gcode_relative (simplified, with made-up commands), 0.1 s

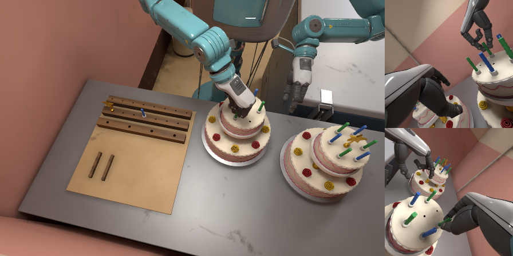R 577 54 257, 1 3 -100, 53 85 3, 0, tips 15 37 125, 16 55 126, 6 44 66. L 493 209 234, 47 -3 -88, -88 -14 -46, 38, tips 15 -11 124, 15 -83 126, 6 -44 74. Base. Camera 948 3 842, -44 -10 -89, -22 98 0

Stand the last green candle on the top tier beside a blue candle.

T1 G91 G1 X-0.1 Y0.3 Z0.4
T1 M100 (thumb) 0.0 -2.1 0.5
T1 M100 (index) 0.0 1.7 0.5
T2 G91 G1 X0.0 Y0.0 Z0.0 A0.0 B0.0 C0.0 S38.0
